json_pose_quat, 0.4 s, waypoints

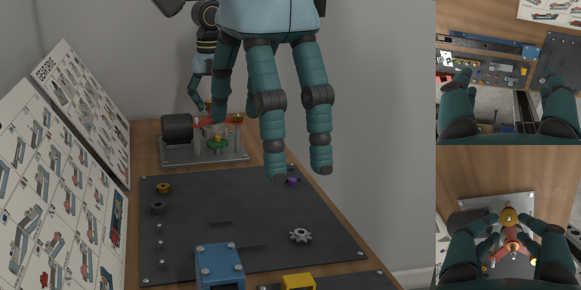R 332 -528 960, 0 0 -100, -97 25 0, 31, tips 19 -23 131, 19 23 131, -19 23 131, -19 -23 131. L 489 163 1156, 0 0 -100, 0 -100 0, 112, tips 19 66 131, 19 -66 131, -19 -66 131, -19 66 131. Base. Camera 627 473 1286, -28 -88 -39, -95 31 -2
{"right": {"position": [0.332, -0.528, 0.960], "rotation": [0.001, -0.611, 0.791, 0.001], "gripper": 0.031, "thumb": [0.019, -0.023, 0.131], "index": [0.019, 0.023, 0.131], "middle": [-0.019, 0.023, 0.131], "ring": [-0.019, -0.023, 0.131]}, "left": {"position": [0.489, 0.163, 1.156], "rotation": [0.000, -1.000, 0.000, 0.001], "gripper": 0.112, "thumb": [0.019, 0.066, 0.131], "index": [0.019, -0.066, 0.131], "middle": [-0.019, -0.066, 0.131], "ring": [-0.019, 0.066, 0.131]}, "base": [0.000, 0.000, 0.000]}

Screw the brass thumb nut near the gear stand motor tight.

{"right": {"rotation": [0.000, -0.590, 0.808, 0.002], "gripper": 0.022, "thumb": [0.019, -0.019, 0.131], "index": [0.019, 0.018, 0.131], "middle": [-0.019, 0.018, 0.131], "ring": [-0.019, -0.018, 0.131]}, "left": {"position": [0.489, 0.162, 1.156]}}
